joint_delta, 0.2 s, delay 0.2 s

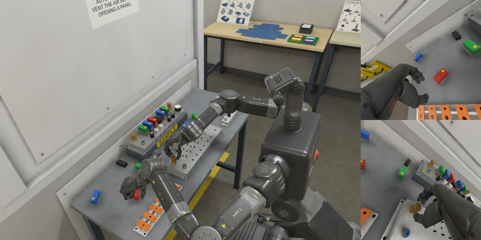R joints 101 -10 -87 79 54 -94 91, 501 166 82, 3 1 -100, 100 -8 2, 30, tips 15 24 124, 23 69 126, 6 70 125, -10 40 66, -22 39 59. L joints 75 78 -54 107 62 -80 47, 502 445 97, 0 0 -100, -94 -35 0, 36, tips 15 -21 124, 24 -72 125, 6 -72 125, -10 -40 66, -22 -39 60. Torso joints 212. Base. Camera -56 893 970, 46 -66 -60, -84 -53 -6

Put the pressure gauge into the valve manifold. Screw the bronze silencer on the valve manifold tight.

R540628498624548541447520t500490500i500510500m500510500r500500500l500500500 L532395483567430357665501t500500500i500500500m500500500r500500500l500500500 B500500500
